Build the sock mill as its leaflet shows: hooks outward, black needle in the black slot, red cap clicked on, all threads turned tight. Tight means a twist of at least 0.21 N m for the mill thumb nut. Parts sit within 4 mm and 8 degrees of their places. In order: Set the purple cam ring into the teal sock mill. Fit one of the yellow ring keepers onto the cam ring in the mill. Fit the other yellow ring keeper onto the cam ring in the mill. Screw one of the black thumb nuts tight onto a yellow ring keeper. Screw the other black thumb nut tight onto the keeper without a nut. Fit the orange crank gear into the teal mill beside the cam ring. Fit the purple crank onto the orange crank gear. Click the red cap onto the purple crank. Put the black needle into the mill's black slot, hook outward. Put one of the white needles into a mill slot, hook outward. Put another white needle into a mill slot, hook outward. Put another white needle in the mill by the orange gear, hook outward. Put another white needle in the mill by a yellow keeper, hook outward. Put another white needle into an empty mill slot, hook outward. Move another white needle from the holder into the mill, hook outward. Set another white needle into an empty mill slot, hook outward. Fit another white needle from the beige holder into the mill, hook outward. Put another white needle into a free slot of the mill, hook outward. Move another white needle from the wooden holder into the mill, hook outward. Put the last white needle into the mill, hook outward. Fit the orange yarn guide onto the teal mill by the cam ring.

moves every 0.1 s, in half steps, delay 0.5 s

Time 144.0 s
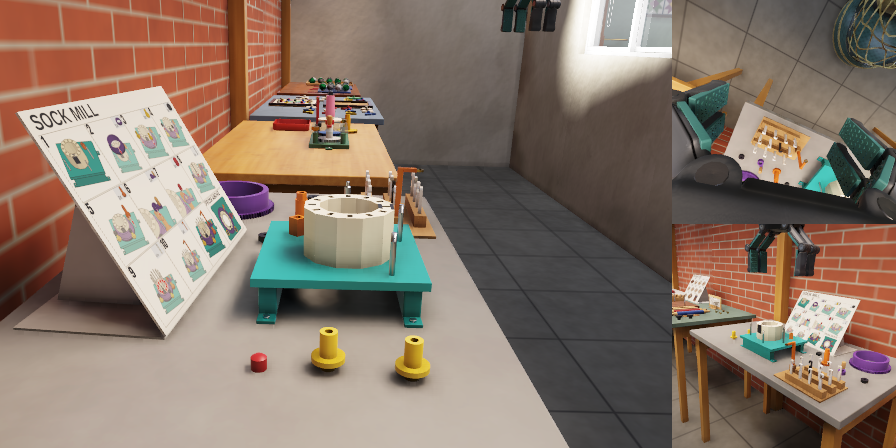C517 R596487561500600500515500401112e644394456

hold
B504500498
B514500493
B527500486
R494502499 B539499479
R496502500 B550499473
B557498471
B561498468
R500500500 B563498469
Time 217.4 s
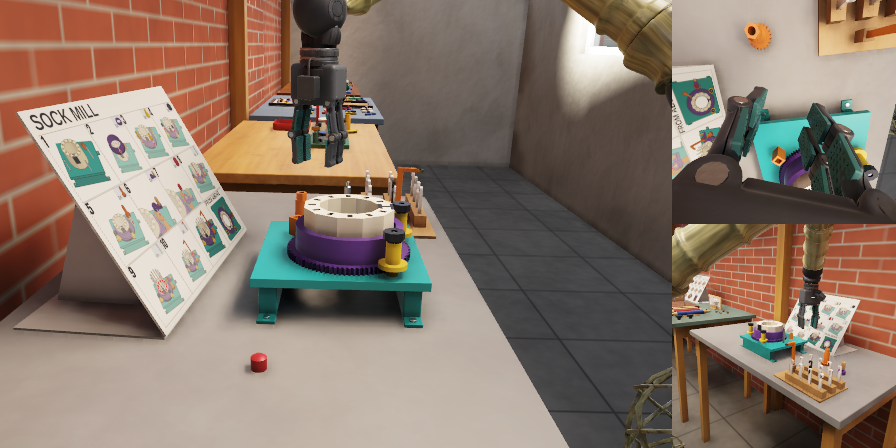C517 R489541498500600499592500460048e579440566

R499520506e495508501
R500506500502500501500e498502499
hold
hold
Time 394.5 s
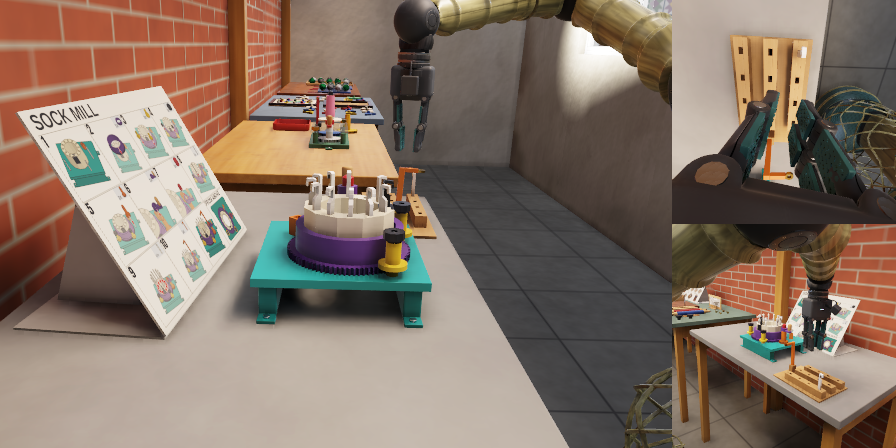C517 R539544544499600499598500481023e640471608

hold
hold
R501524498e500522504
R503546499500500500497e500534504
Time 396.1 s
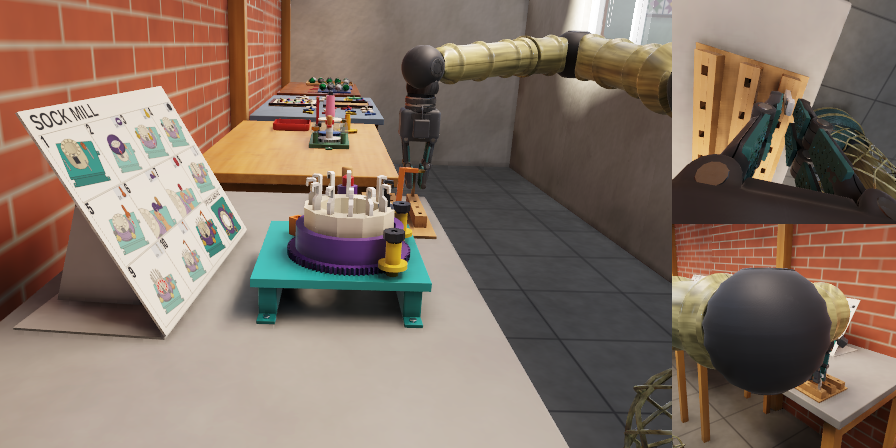C517 R543562551500600500600500496005e645497613

R501478498
R500466500e503508502
R498458496e499504502
R496440484500502500500e486474497
R488418465500506500500e471438490
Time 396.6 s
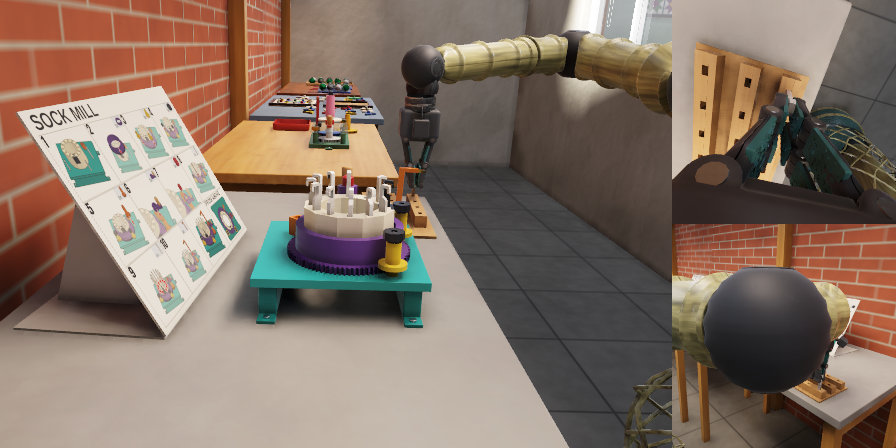C517 R543562551500600500600500496005e645497613

R477410439500508500500e452394479
R469418413500512500500e434374467
R464428394500514500500e422370455
R461442386500516500500e417380448
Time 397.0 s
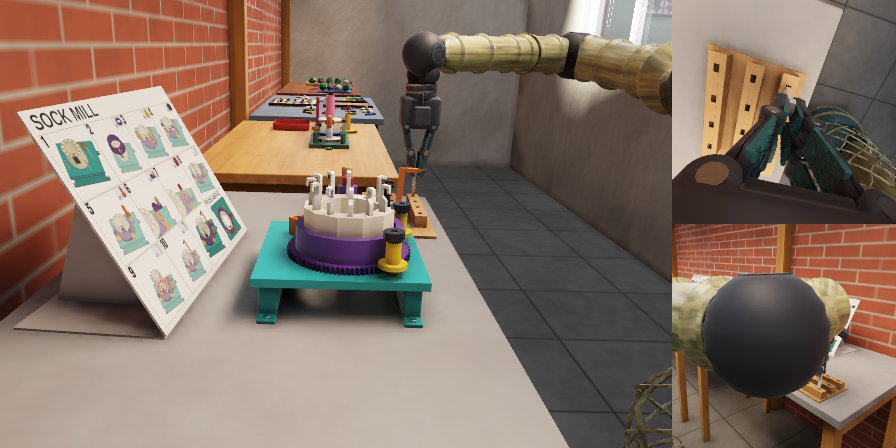C517 R542553550500600500600500495005e645496613

R460452385498516499500e415390440
R459460387497516501500e414400433
R457468386497518501500e414410428
R459472382497518501500e414420421
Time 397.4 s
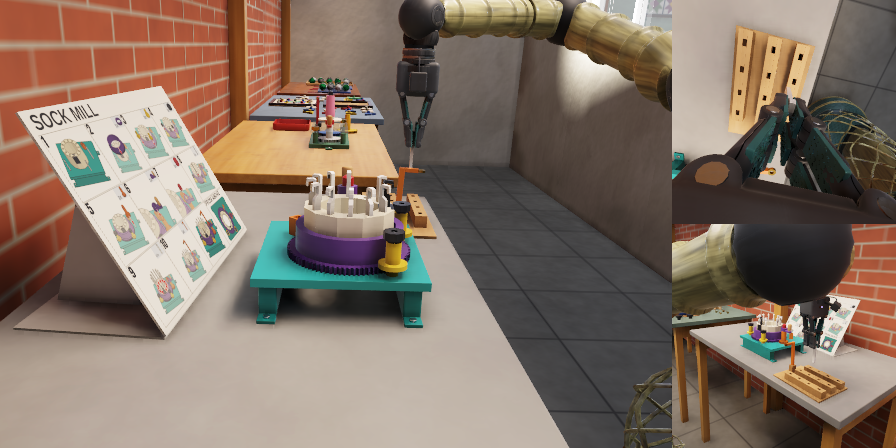C517 R536535533500600500599500487005e631471606

R458476380497516501500e415428415
R455480380497516501500e415436410
R455486380497518501500e415444406
R455490378499518502500e419452403
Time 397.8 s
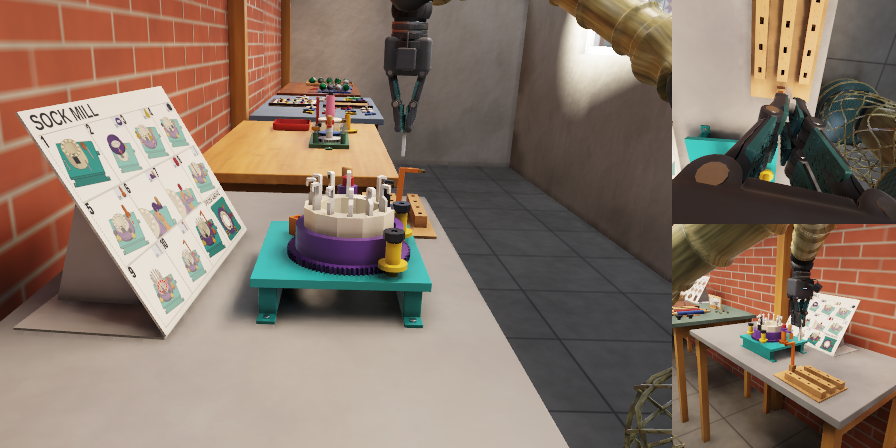C517 R528526509500600500597500475005e612448591

R455498378499518502500e419460399
R457506381497518501500e424464395
R462518393497516501500e437466397
R467530412499512502500
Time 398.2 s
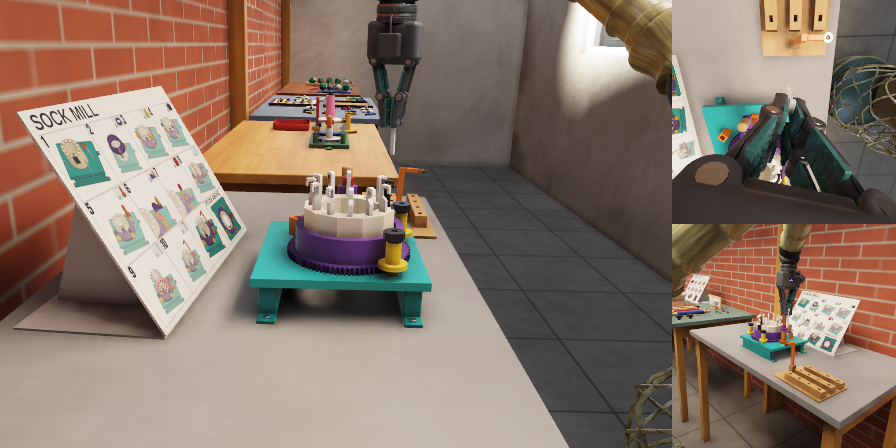C517 R519522483501600500593499463005e594433572

R478536441499508502500
R488538472
R495526493
hold
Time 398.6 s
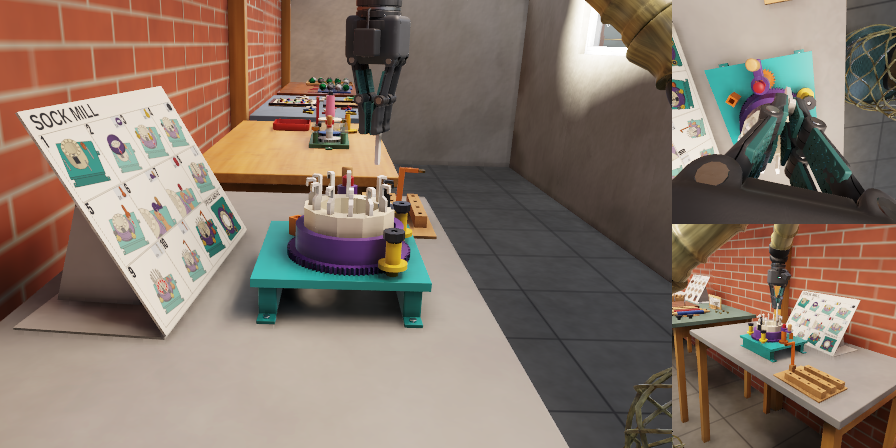C517 R510523458501600500588499452005e578424549

hold
hold
R499504502
R499506502
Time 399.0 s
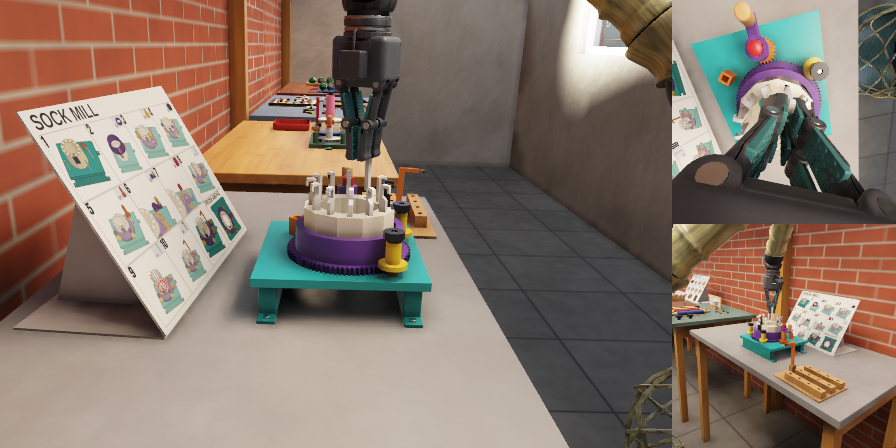C517 R507530450500600499586499449005e571424540

R500510500
R501512498
R501518498
R500524500
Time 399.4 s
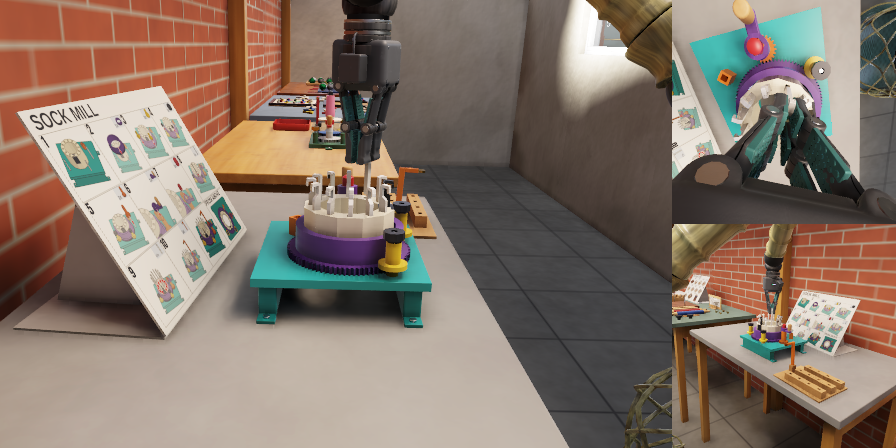C517 R507530450500600499586499449005e571424540

R500532500e487514499
R500534500e485516498
R500530500e488512498
R501522498e490508497
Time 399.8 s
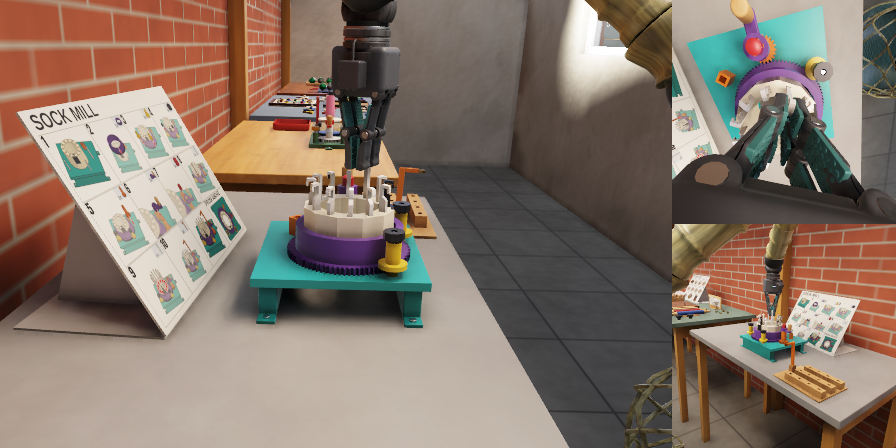C517 R507533450500600499586499449005e570425539

R501514498
hold
hold
hold
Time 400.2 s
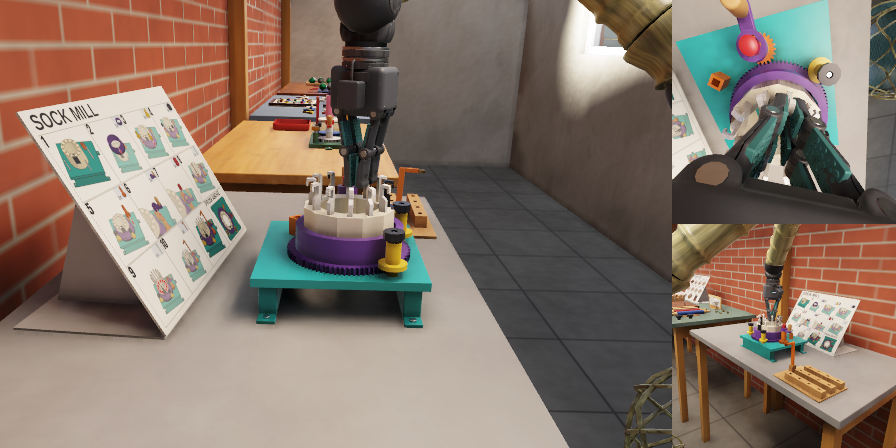C517 R507540450500600499586499449005e567428539

R500502500500500500510
R500502500500500500506
hold
hold
hold
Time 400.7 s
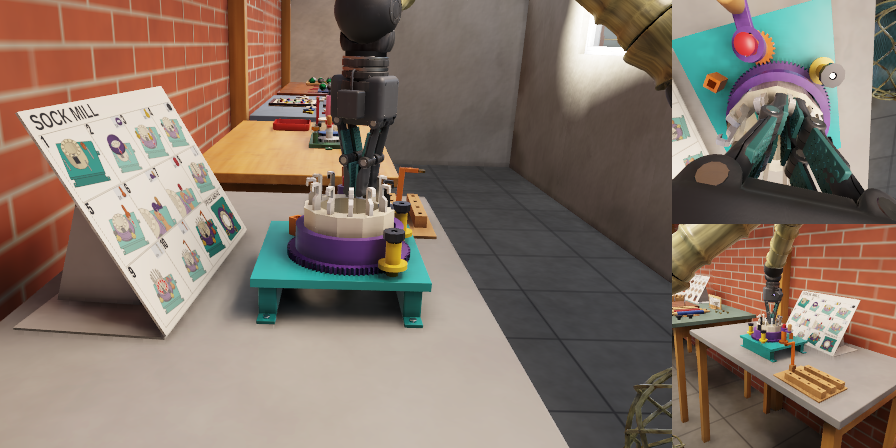C517 R507542450500600499586500449005e567428538

hold
R500484500
R500470500
R501456498
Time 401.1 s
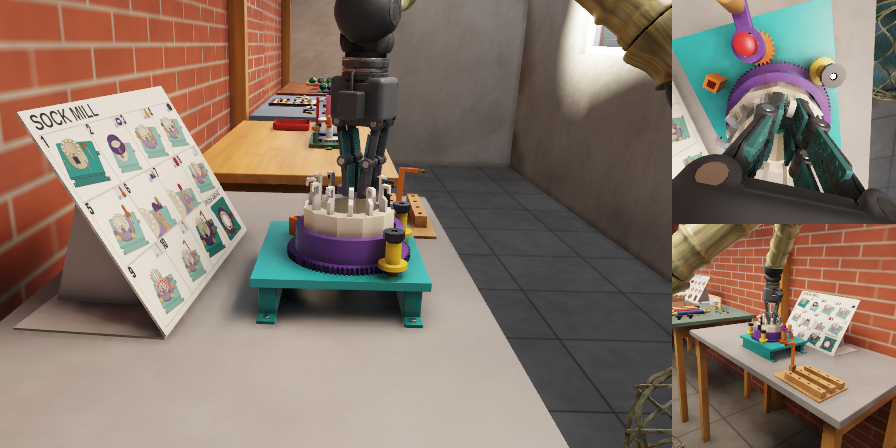C517 R507542450500600499586500449012e566428538

R502452504500504500503
R508448526500514500500e536484525
R516452553500526500507e550484542
R524466583500540500500e563482554
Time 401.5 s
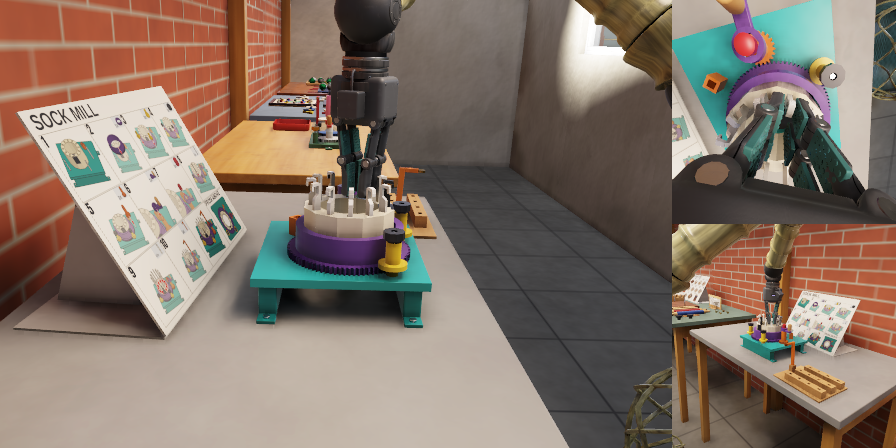C517 R507540450500600499586500449012e568427539

R529484599501550498504e571484561
R531498603501554498500e572490559
R532506606501554498504e573494558
R532512606501554498500e571498557
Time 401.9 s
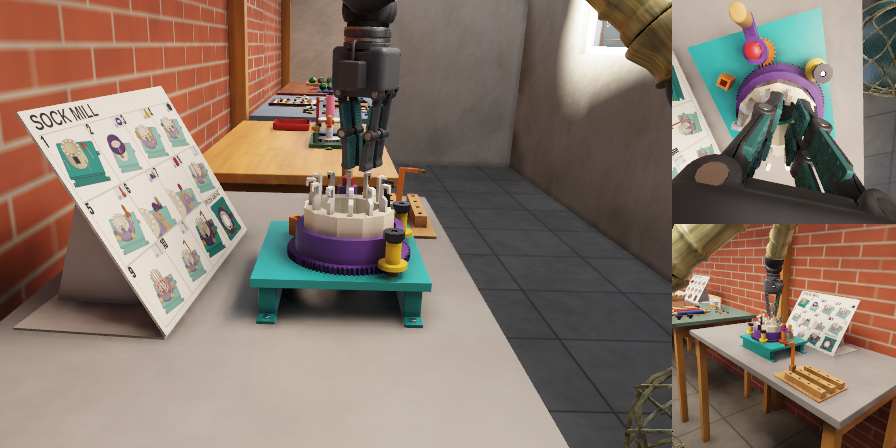C517 R508530453500600499582500443018e576423544

R532518606503554499500e568502555
R530526605503552499500
R529532599503550499500
R527536587503544499500
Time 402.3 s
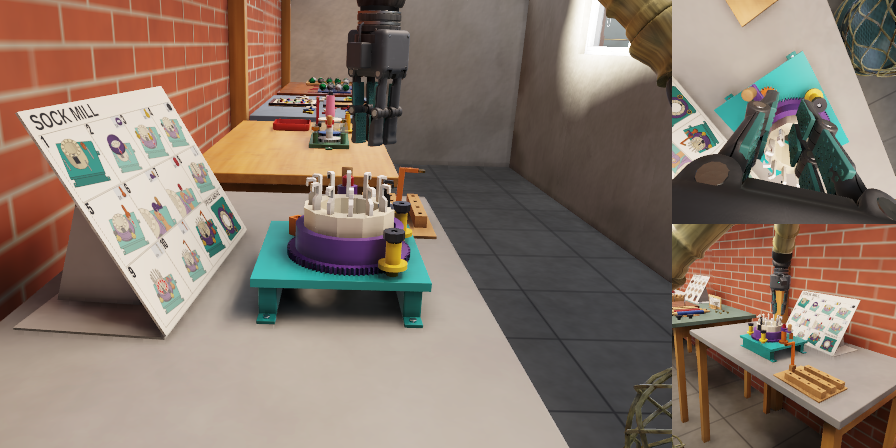C517 R514527474500600499556499417026e591421557

R520538569503536499503e533512530
R514538545501524498500e514514520
R506534526500512500500e501508507
R501520510502504501500e497500501
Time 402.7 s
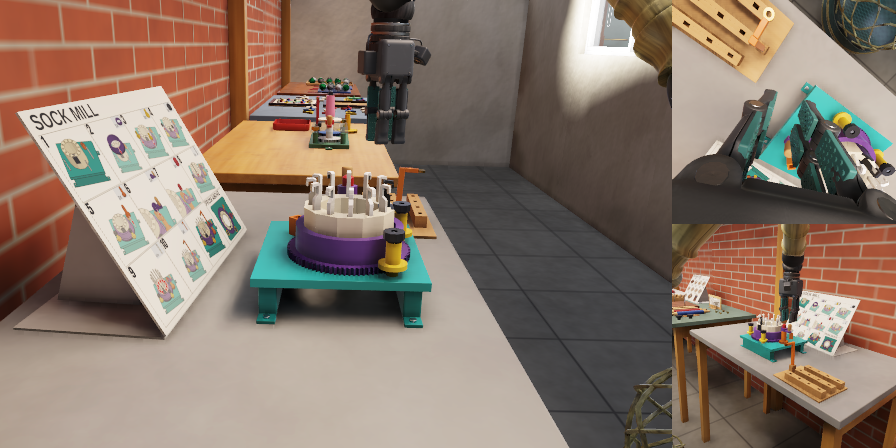C517 R520531497500600499520499402027e605422568

R502506501
hold
hold
hold
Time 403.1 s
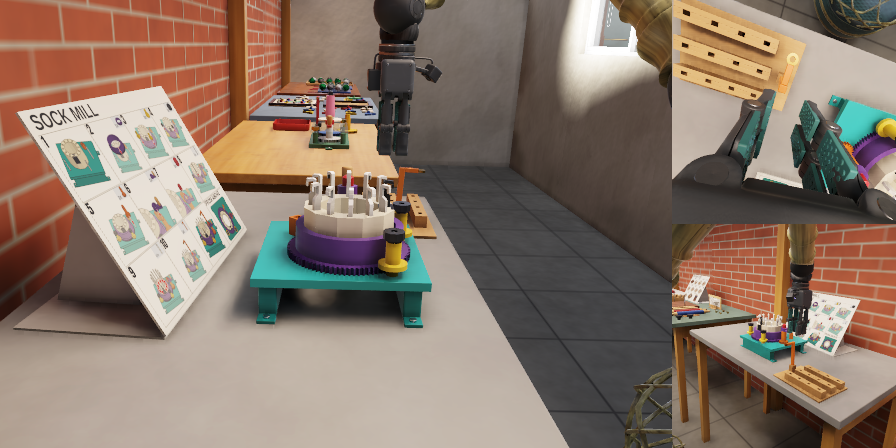C517 R524539510500600498497498400030e610425573

hold
hold
hold
R499500497
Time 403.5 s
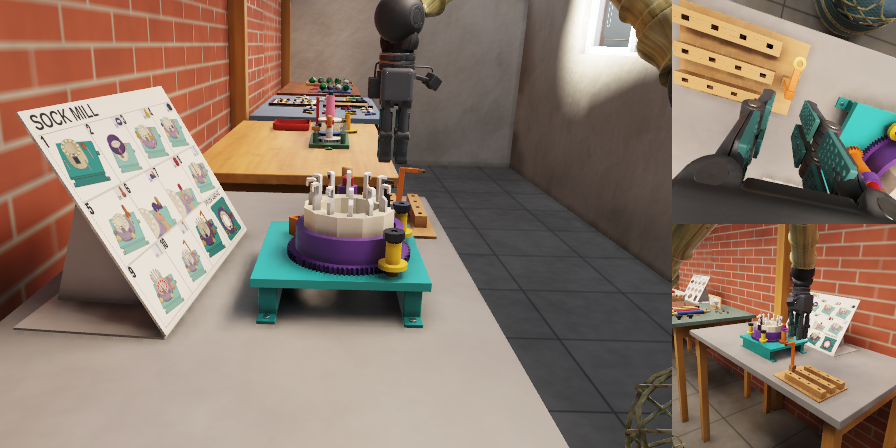C517 R524541511500600499497499400030e610425573

hold
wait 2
R505522499500502500497
R508542498500502500493
R505548499e478512499
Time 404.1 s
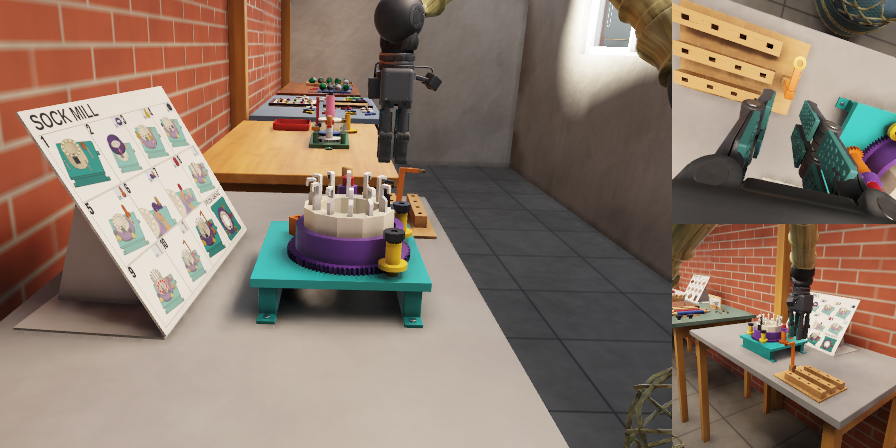C517 R524541511500600499497499400030e609424573

R501536498e481512501
R503522499e488508500
hold
hold
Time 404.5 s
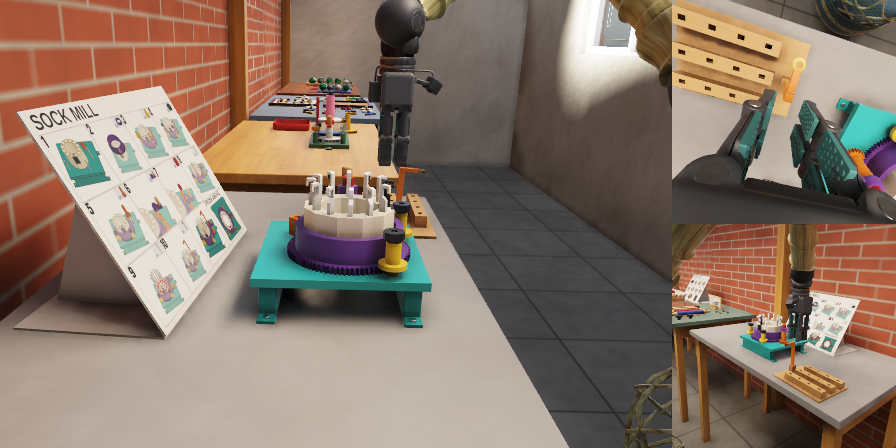C517 R525546511500600499496499400023e607425572

R500498500500500500476
hold
hold
hold
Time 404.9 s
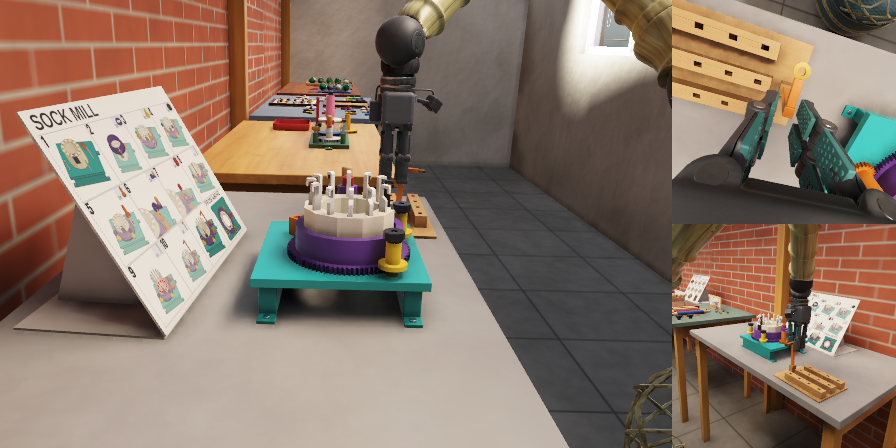C517 R526551510500600499496499400023e605426572

hold
hold
R498486499
R498472499
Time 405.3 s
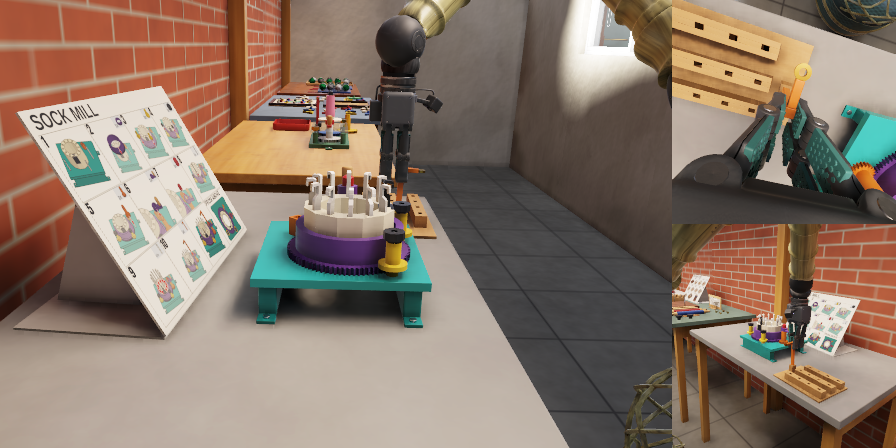C517 R526551511500600499496499400008e605427572

R501460498
R501452498e524490502
R495432493500502500500e526486499
R486412485501506498500e525476489
R471398470501514498500e509464468
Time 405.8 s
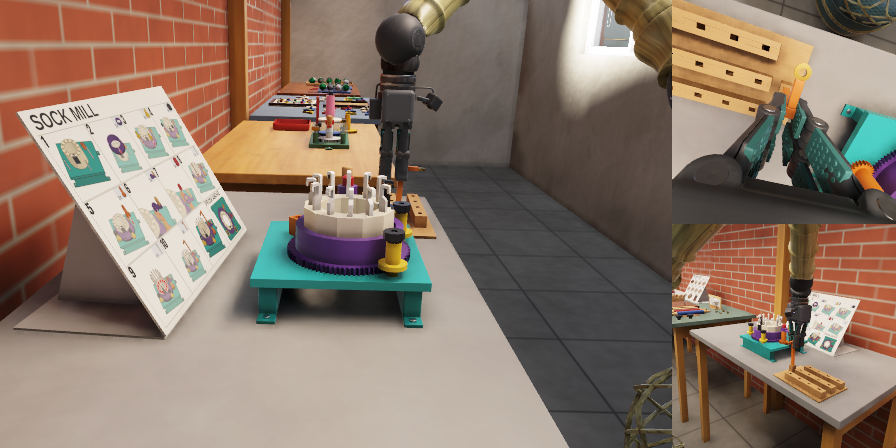C517 R525548511500600499496499400008e606426572

R455396454501522498500e490456448
R441410439499528497500e468452431
R430424428499534497500e451454417
R421442421499538497500e438460407
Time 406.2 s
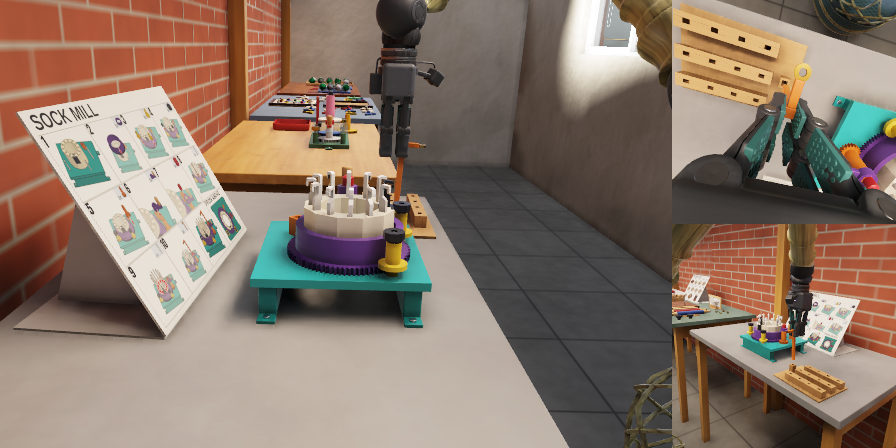C517 R524534509500600499494499400008e612422572

R416458413498542499500e429470402
R414478409498542499500e425480402
R413498411498542499500e419490399
R415528415498542499500e415504403
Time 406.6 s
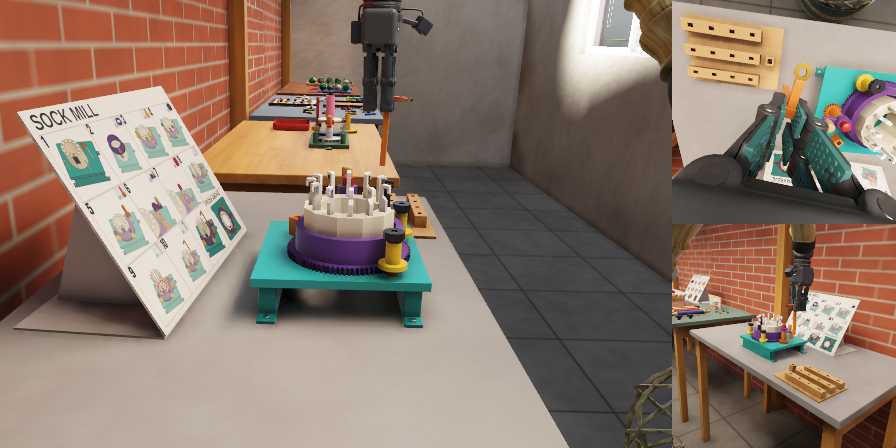C517 R513514497502600499474500403008e606412558

R423554421499538502500e418518414
R443576442499528502500
R465582464497518501500
R484572484
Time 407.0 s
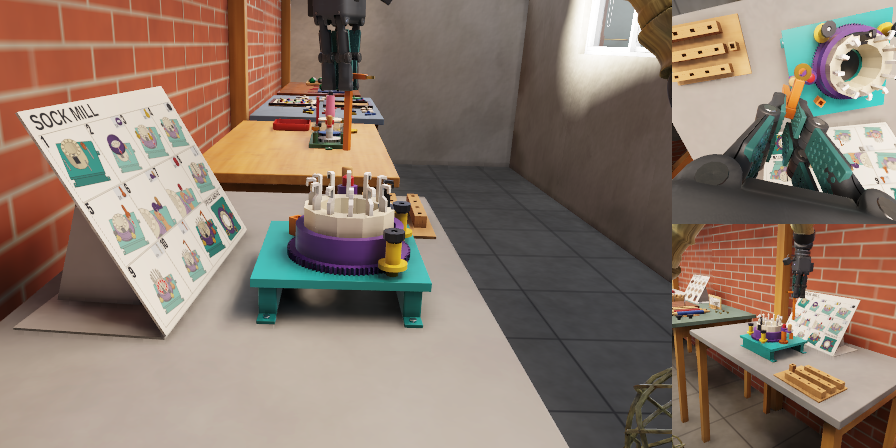C517 R494508478504600498446500416008e590407535

R495554497499504502500
R500530500
R502510501
hold
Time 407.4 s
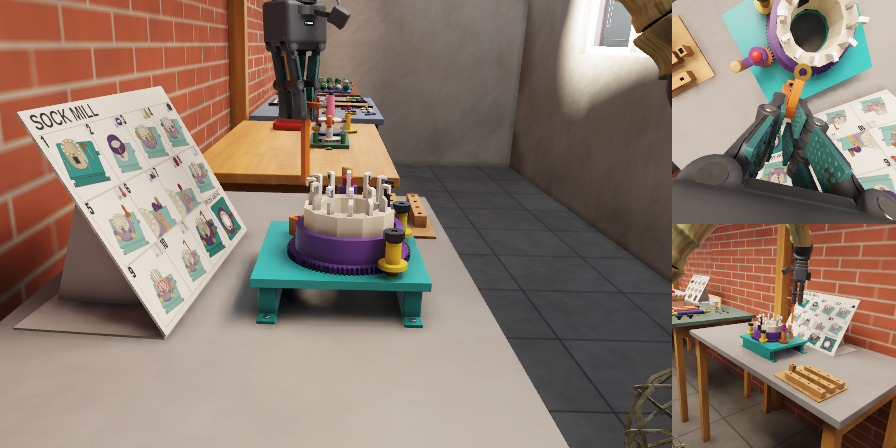C517 R482522465504600496429500430008e574412520

hold
hold
hold
R500504500
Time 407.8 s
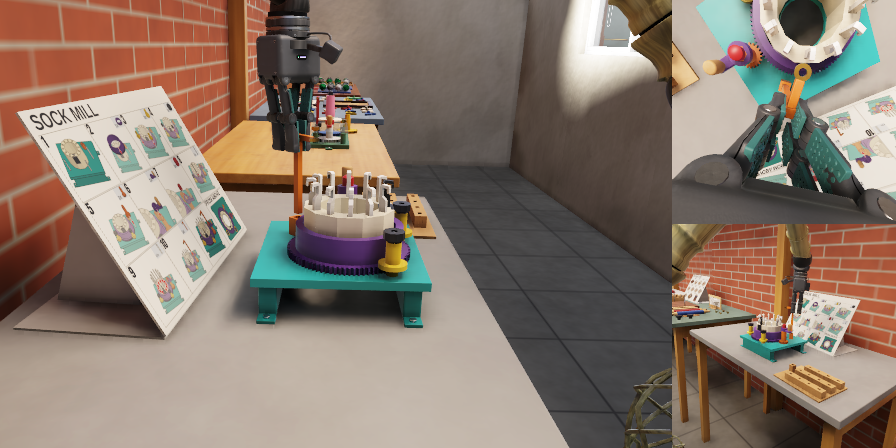C517 R481530464503600496428499431008e571414519

R500508500499500502500e497504510
R500512500
R500512500
hold
R501500498
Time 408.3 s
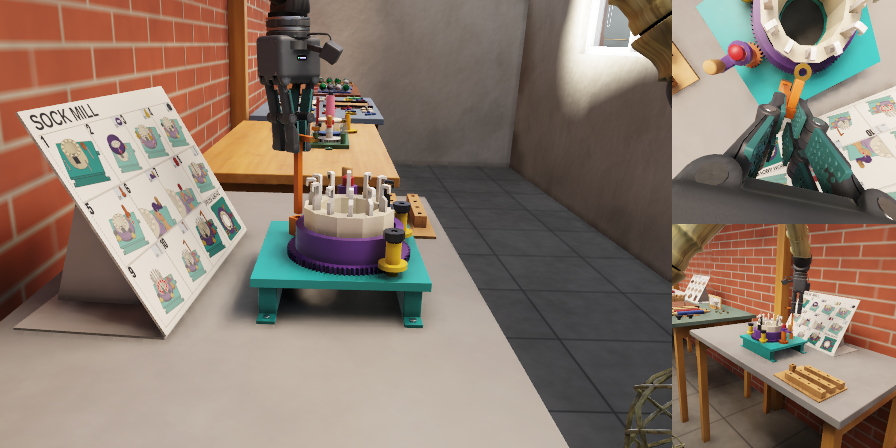C517 R481530465503600496428499431008e571414519

hold
hold
R500512500
R500524500
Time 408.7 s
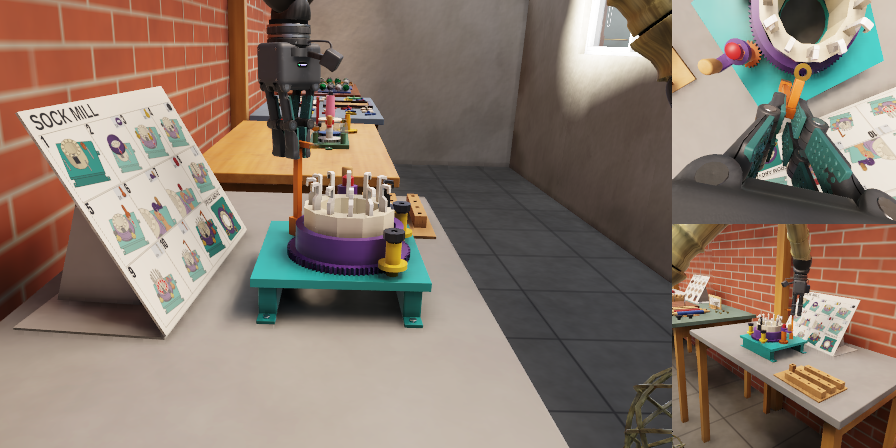C517 R481532465502600495428499431008e570415520

R501526498
R501522498
R501512498
R500504500
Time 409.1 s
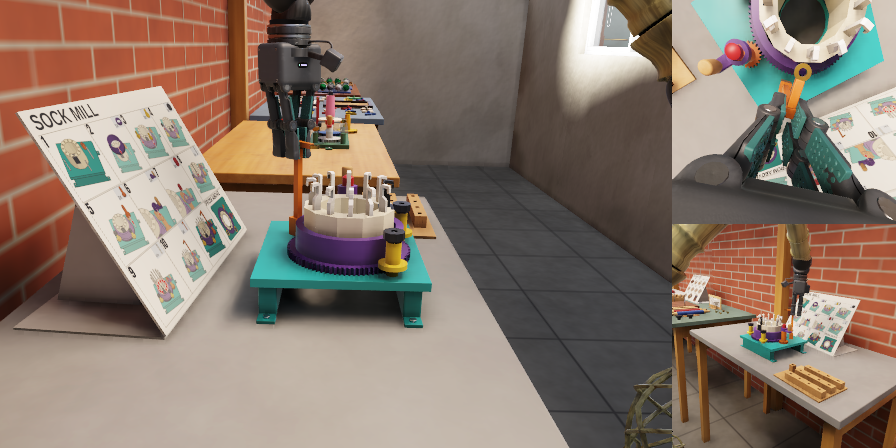C517 R481533465502600495428499431008e570415520

R500502500
hold
R500502500500500500510
R500502500500500500509
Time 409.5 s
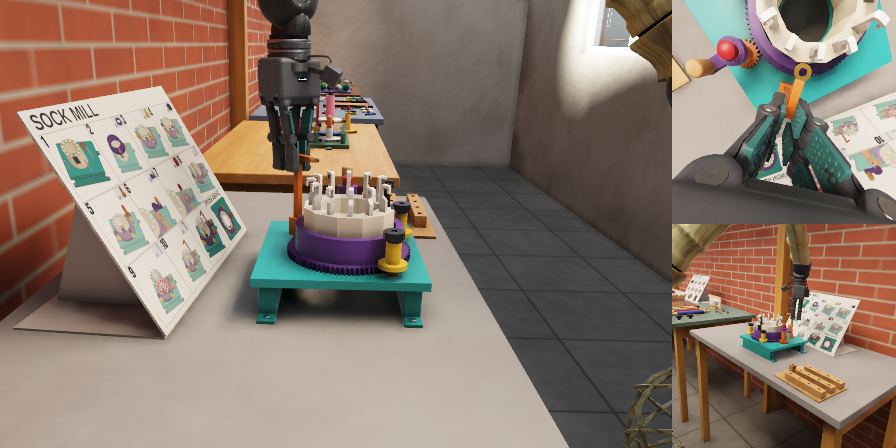C517 R481537465502600495428499431008e568416519

hold
hold
R501498498
hold
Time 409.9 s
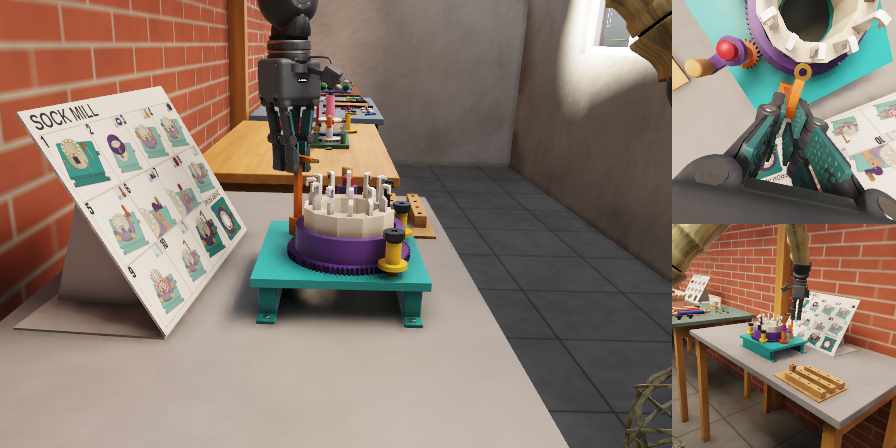C517 R481537465503600495428498431010e568417519

hold
R500486500
R501472498
R501458498e515488506
R504450500502500501506e521486507
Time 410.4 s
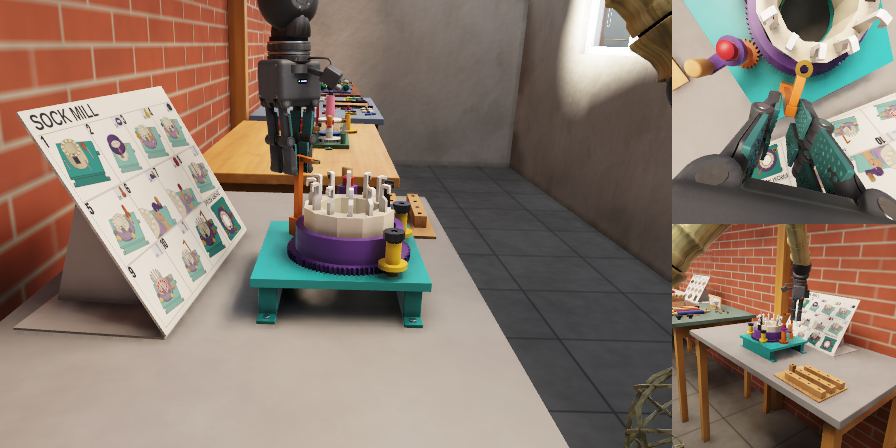C517 R481538465503600495428498431018e568417519

R521442500
R545436498500500500516
R571436497502500501500
R592444497502500501513e580450518
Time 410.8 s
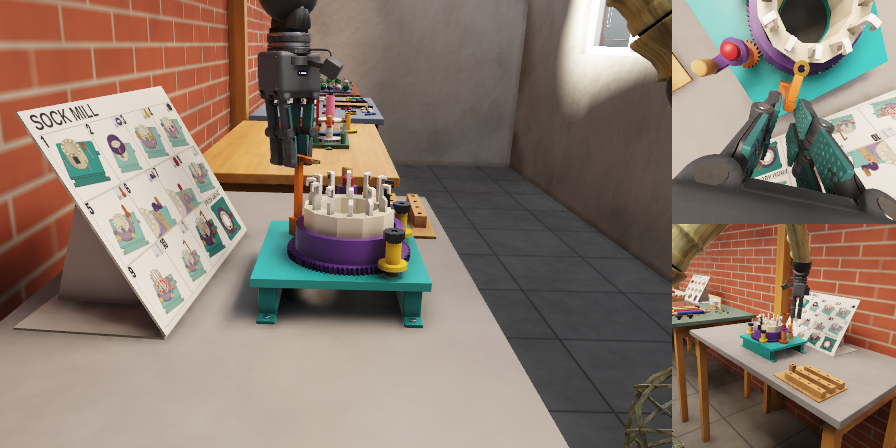C517 R481533464502600495428498431017e570415520

R601454496503500499500e584454522
R605460498503500499514e585458521
R608466497e587462517
R610470496501500498510e589464518
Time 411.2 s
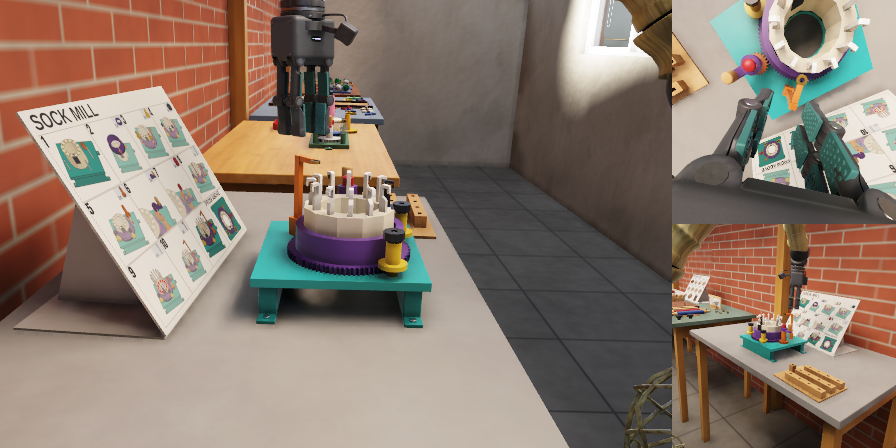C517 R490520464501600496428498431035e581407521

R609476495503500499500e585470516
R606484496
R594496496e565488523
R580506497501500498500e536506546
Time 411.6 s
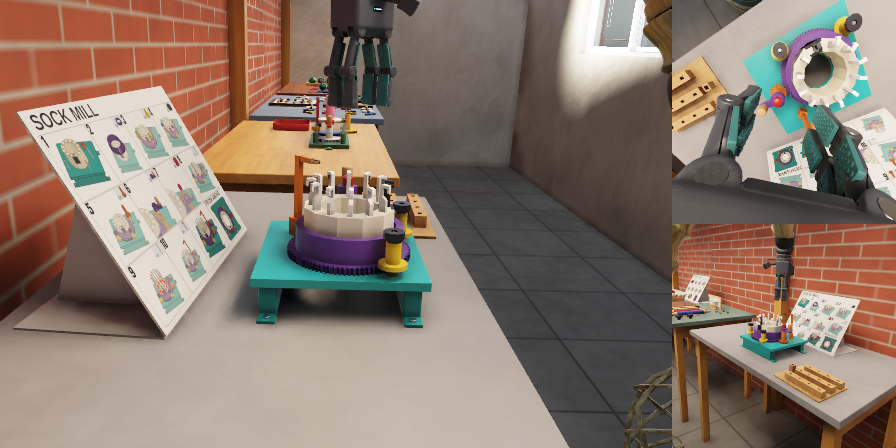C517 R512511464500600498428499431061e600397526

R554520498e505522556
R531526499e486526549
R513518498e484518528
Re492506509
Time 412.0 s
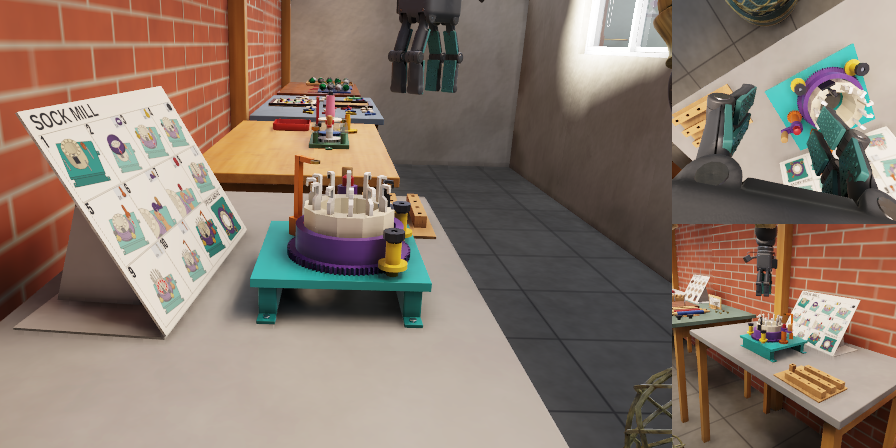C517 R534507463500600499428499431069e617392529

hold
hold
hold
hold
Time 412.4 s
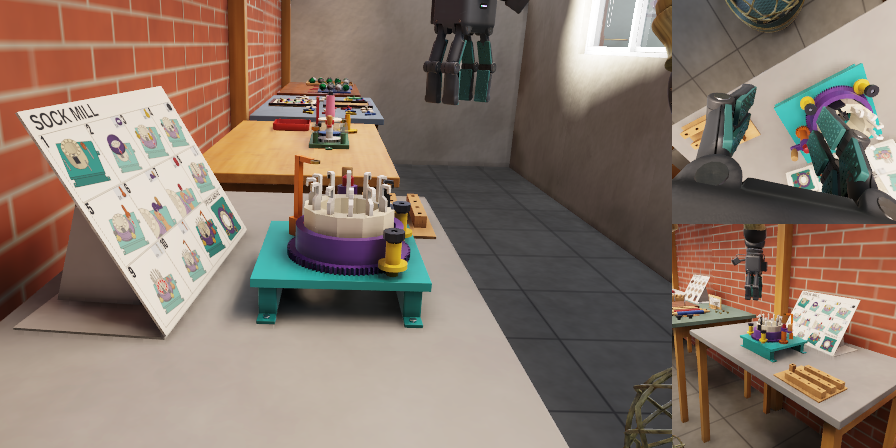C517 R542511463500600499428500431069e617396538

hold
hold
hold
hold
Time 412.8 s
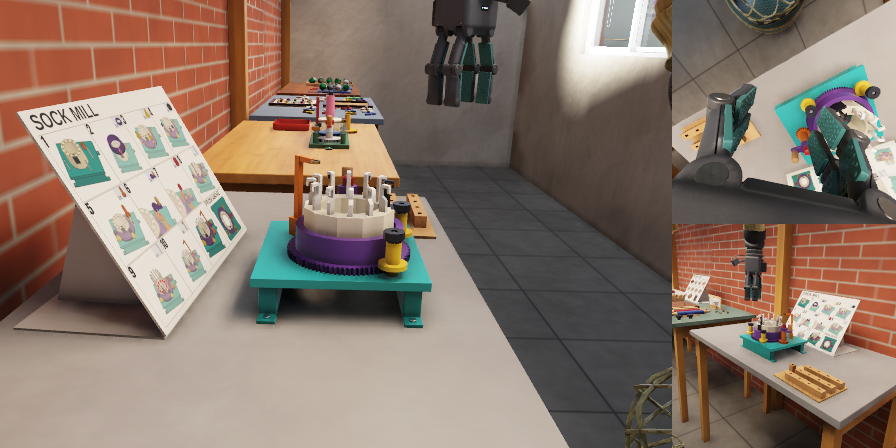C517 R543511463500600499428500431069e617396539

hold
hold
hold
hold
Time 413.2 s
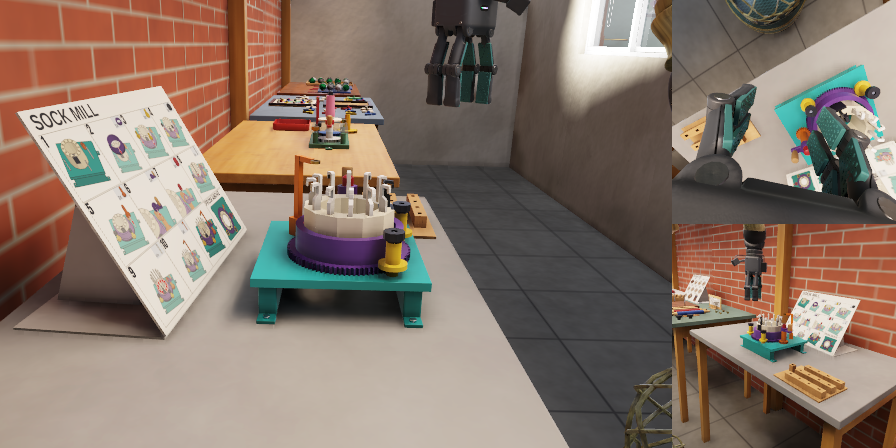C517 R543511463500600499428500431069e617396539

hold
hold
hold
hold
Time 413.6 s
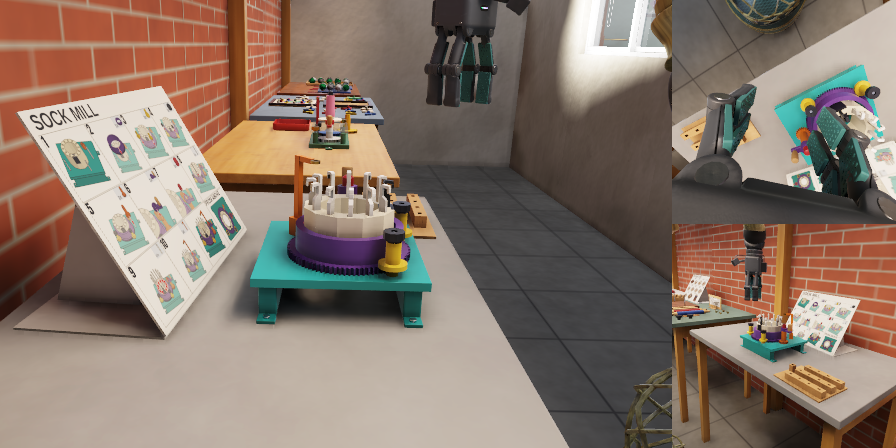C517 R543511463500600499428500431069e617396539

done
